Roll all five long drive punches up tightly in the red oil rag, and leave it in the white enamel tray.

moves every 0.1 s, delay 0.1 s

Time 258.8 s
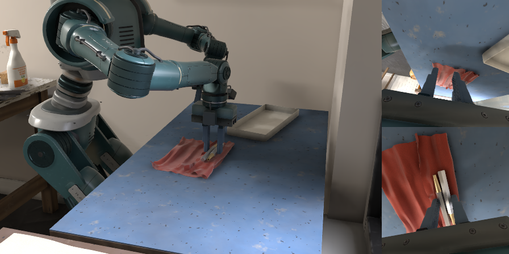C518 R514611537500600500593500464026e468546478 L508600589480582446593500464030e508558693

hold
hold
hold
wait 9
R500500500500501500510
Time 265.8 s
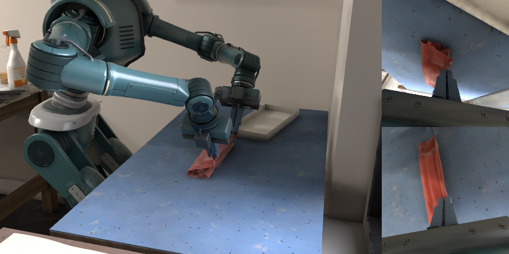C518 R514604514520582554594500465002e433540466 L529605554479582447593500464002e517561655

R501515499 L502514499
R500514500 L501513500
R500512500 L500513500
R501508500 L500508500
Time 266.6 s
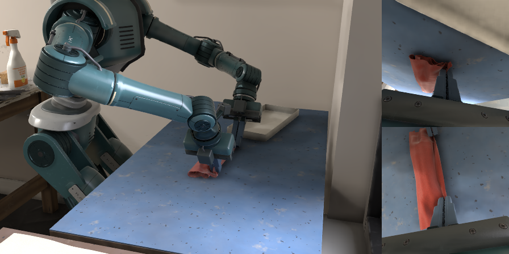C518 R516613514521582554594500465002e436542466 L530614553479582447593500464002e516565654

hold
hold
hold
hold
R501499499 L502500500
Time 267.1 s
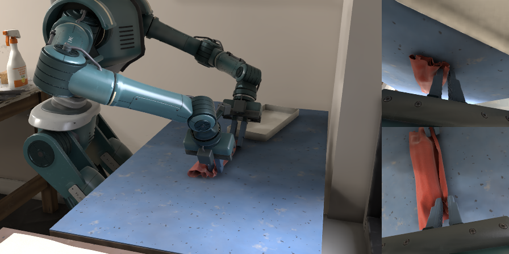C518 R516613514521582554594500465012e436542466 L530614553479582447593500464012e516565654

R503498498500500500504 L503498499500500500504
R503492498 L503492499
R501485498500500500540 L502485501500500500540
R498480498500500500540 L500480503500500500540
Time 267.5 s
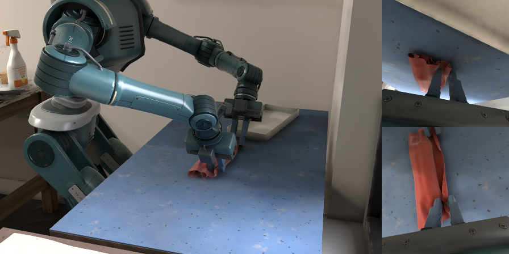C518 R516612513520582554594500465016e436542466 L531612553479582447593500464016e516564653

R495480499499500501540 L498479504501500499540
R493485500495500502540 L495485505506500498540
R492491500490500504540 L493491505511500496540
R490498501484500506540 L490497505515500495540e507477486
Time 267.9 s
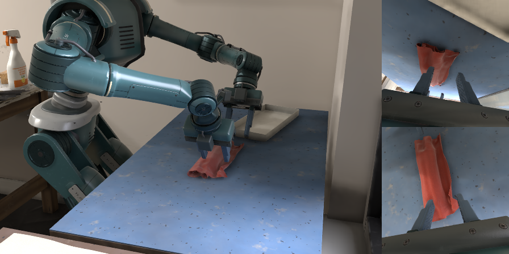C518 R515604513520583551594500465051e433540466 L531605555481584449593500464051e518560655

R490502502481500508536 L490501505518501493536
R490503502481500508500 L490503506519501493500
R491503501483500507500 L491504505518500494500
R495502501490500504500 L495502503511500496500
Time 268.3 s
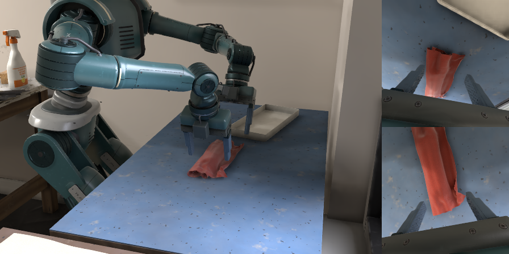C518 R510604513511595529593500464087e437539466 L527604557489595472593500464087e520551647

hold
L500500500500500500500
L500500500
R500501500500500500509 L500502500
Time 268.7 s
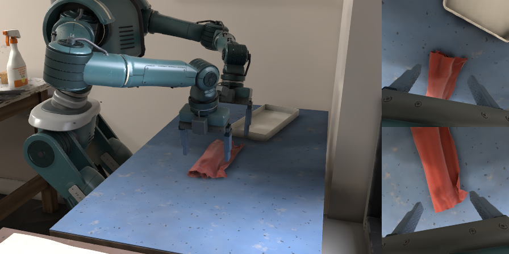C518 R509604513507598520593500464096e440540466 L526605558493598481593500464096e520548643

R503508498 L501508500
R505515497 L501516500
R505519498 L500519500
R503518500 L500518500
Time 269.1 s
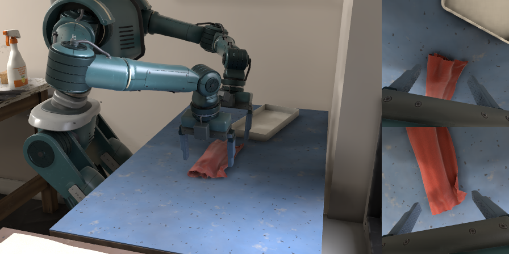C518 R510609513507598520593500464105e441541467 L526609558492598481593500464096e519550643

R501516500e505500501 L500516500
R499514499500500500486e501500500 L500514500500500500488
R498508500 L500509501
R497503501500500500477 L499503501500500500480
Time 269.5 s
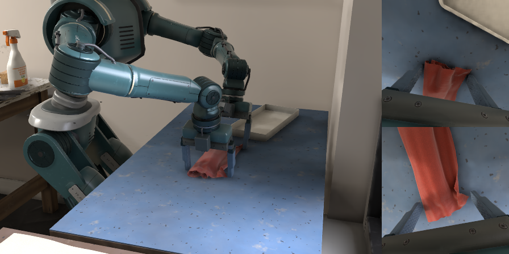C518 R511615513507598520593501464097e442542467 L526615558492598481593500464088e518554643

R497501501
R497500502500500500490 L497501501500500501490
R496500501500500500490 L497501501500500501490
R496500501500500500490 L497501502501500500490
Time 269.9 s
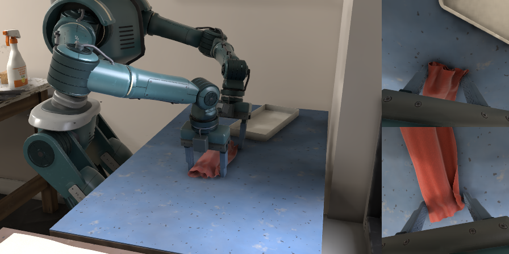C518 R510615513507598520593500464070e442542467 L526616558493598480593500464064e518554643

R497500501500500500490 L497501501501500500490
R497500502500500500490 L497501500500500501490
R497500501500500500490 L497501501500500501490
R497500501500500500490 L497501501500500501490
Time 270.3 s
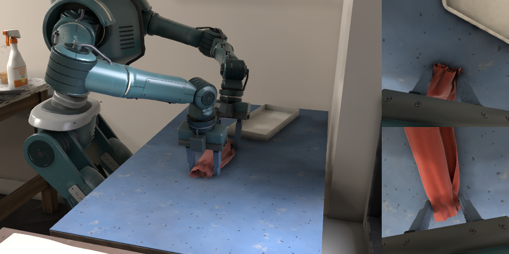C518 R508615514508598520593500464050e441542467 L525616558493598480593500464045e518554644

R497500501500500500490 L497501501500500500490
R497500502500500500490 L497501500500500500490
R499500501500500500490 L498501500500500501490
R500500501500500500490
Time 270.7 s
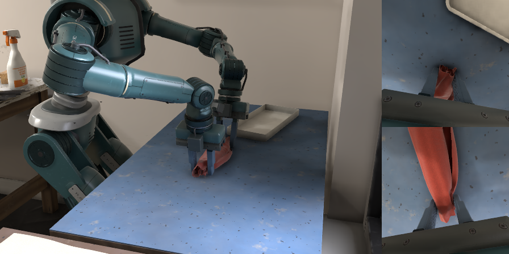C518 R507615514508598520593500464030e440542467 L524616559493598480593499464026e519554644

L499501500500500500497
R500500500500500500490 L499501500501500500490
R500500500500500500490 L499501500501500501490
R500500500500500500492 L499501500500500501492
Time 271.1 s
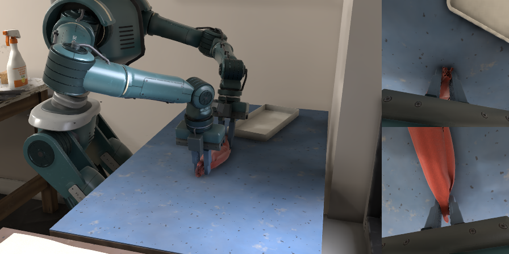C518 R507615514508598520593500464014e440542467 L524616559493598481593500464014e518554644

R500500500500500500493 L499501500500500500493
R500500500500500500493 L499501500500500500495
L500501500
hold
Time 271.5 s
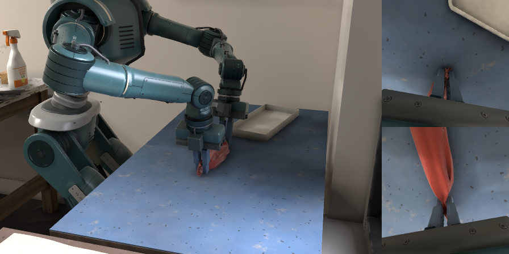C518 R507615514508598520593500464007e440542467 L524615558493598481593500464007e518554644

hold
hold
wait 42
R500499498 L501500502
R499497497 L502499503
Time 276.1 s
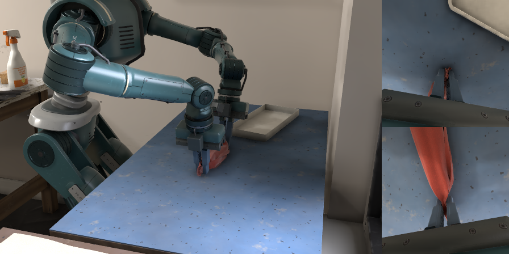C518 R507615514508598520593500464007e440542467 L524615558492598481593500464007e518554644

R499496497 L502497503
R499496497 L502496502
L502497502
hold
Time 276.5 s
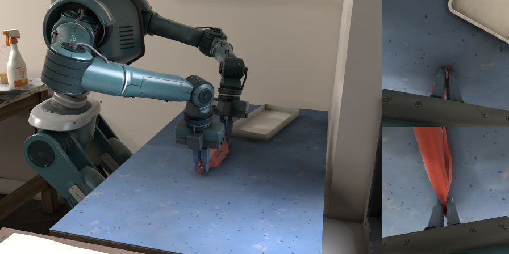C518 R507614514508598520593500464007e439541466 L524615559492598481593501464006e519554645

hold
hold
hold
R499497498 L502495501
R499493498 L503492501
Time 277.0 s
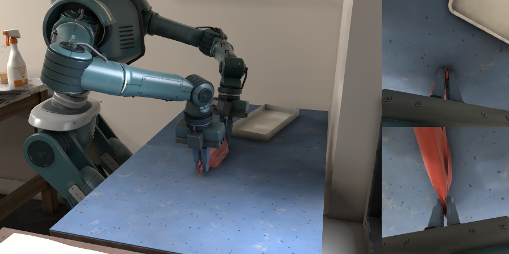C518 R507614514508598520593500464007e439541466 L524614559492598481593501464006e519554645

R499491498 L503490501
R499491499 L503489501
R499491499 L502489502
R500491499 L502490502
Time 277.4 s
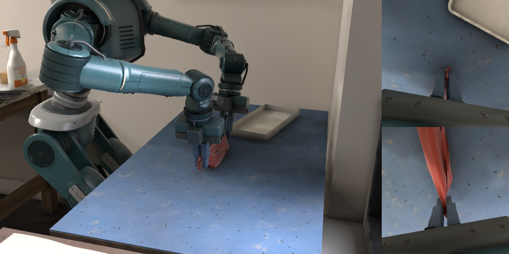C518 R507610513508598520593500464007e438540466 L524611559492598481593501464006e519552645

R500494499 L502493501
hold
hold
hold
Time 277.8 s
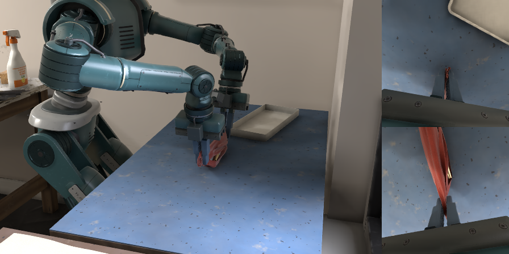C518 R507608513508598520593500464007e438540466 L524609559492598481593501464006e519551645

hold
L501498501500500499500
R499499499499500497500 L501498501499500496500
R499498499497501493500 L502497501497499493500
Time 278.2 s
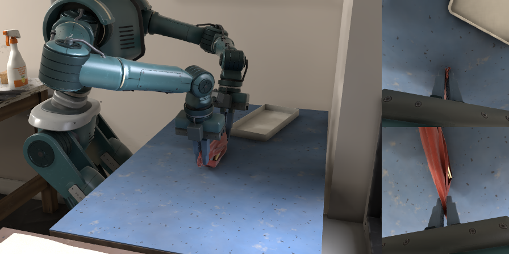C518 R507608513508598520593500464007e438540466 L524609559493598481593500464006e519551645

R499497500496501491500 L502496501496499491500e503493509
R500497500496501491500 L502496501496499491500
R500498499497501491500 L501496500496498491500
R500498499497501491500 L501496500496498490500
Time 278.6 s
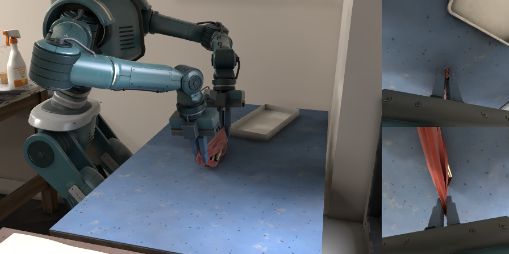C518 R507608513520597515592486464007e434539466 L524609559504597476593487465006e520550648

R499498500496501491500 L501496501496499490500
R499498500496501491500 L501496501496499491500
R499498499496501491500 L502496501497499491500
R500497499497501491500 L502496500497499491500
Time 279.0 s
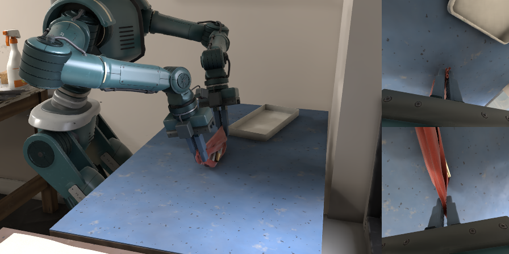C518 R507607513533594510589473463007e429538465 L524608560517594471591473468006e521549650

L502497500498499494500
hold
hold
hold
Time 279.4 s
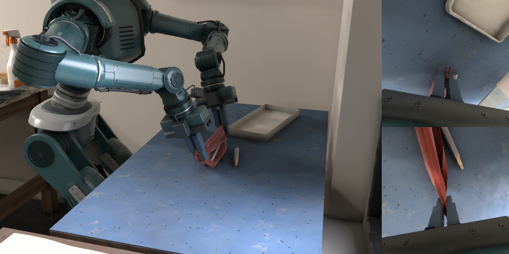C518 R507607513539592508587466463007e426538465 L524607559524592469589467470006e521549651

hold
hold
hold
hold
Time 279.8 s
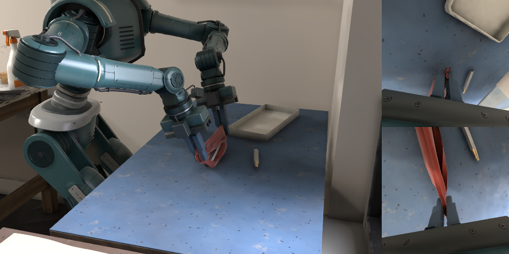C518 R507607513539592508587466463007e426538465 L524607559524592469589467470006e521549651

hold
hold
hold
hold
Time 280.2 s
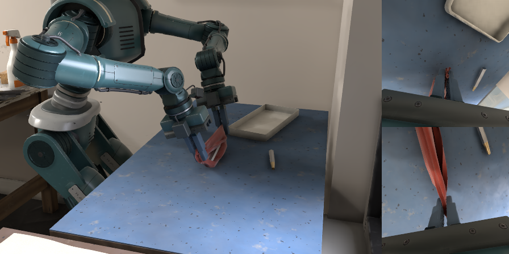C518 R507607513539592508587466463007e426538465 L524607559524592469589467470006e521549651

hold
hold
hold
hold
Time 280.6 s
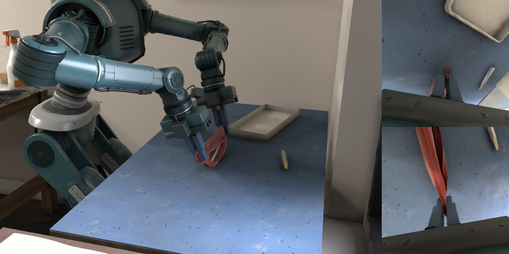C518 R507607513539592508587466463007e426538465 L524607559524592469589467470006e521549651

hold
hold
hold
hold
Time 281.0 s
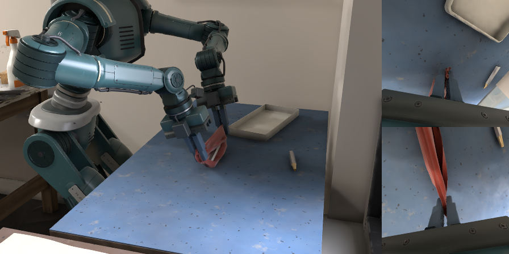C518 R507607513539592508587466463007e426538465 L524607559524592469589467470006e521549651

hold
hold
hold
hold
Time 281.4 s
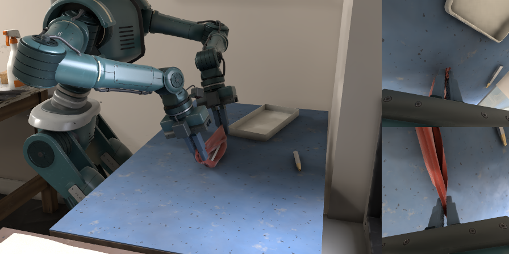C518 R507607513539592508587466463007e426538465 L524607559524592469589467470006e521549651

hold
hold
R499502500500500501500 L499502501500500501500
R498505501501500503500 L498505501501500503500
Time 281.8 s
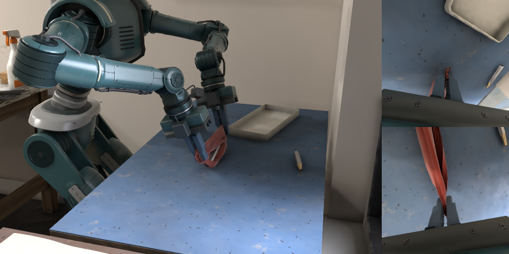C518 R507607513539592508587467463007e426538465 L524607559524592469589467470006e521549651

R497507502502500505500 L497506500502500504500
R498507501502500505500 L497506499502501505500
R498507501502499506500 L497506499502501506500
R499506502502499507500 L498506499502501507500
